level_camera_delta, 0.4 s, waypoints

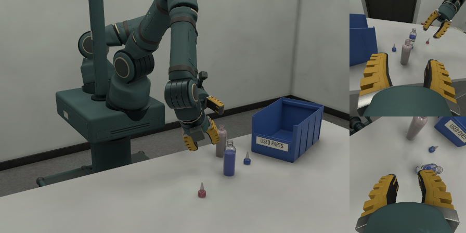R 76 474 1084, 32 84 44, 94 -34 -3, 39. L 107 472 1326, 29 18 -94, -95 -1 -30, 63. Camera 584, 0 35 94, 100 1 0

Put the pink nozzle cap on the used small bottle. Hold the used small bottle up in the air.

R493508427455414498498 L513504458500500500499
